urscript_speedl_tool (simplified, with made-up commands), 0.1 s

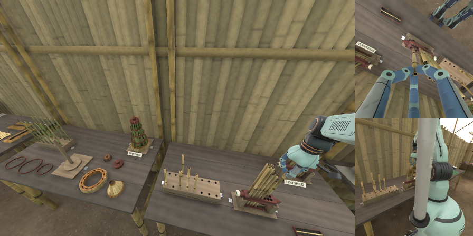R 501 501 308, -2 100 -1, -98 -2 19, 5, tips 0 -8 146, 12 7 146, -9 5 146. Base. Head 11 34. Camera 854, 0 56 83, 100 0 0

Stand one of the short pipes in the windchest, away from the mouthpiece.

speedl(in_tool([0.000, 0.000, 0.045, 0.00, 0.00, 0.00]), a=5)
rq_move(239)
set_thumb([0.000, 0.000, 0.000])
set_index([0.000, 0.000, 0.000])
set_middle([0.000, 0.000, 0.000])
set_base([0.000, 0.000, 0.00])
set_head([0.00, 0.00])
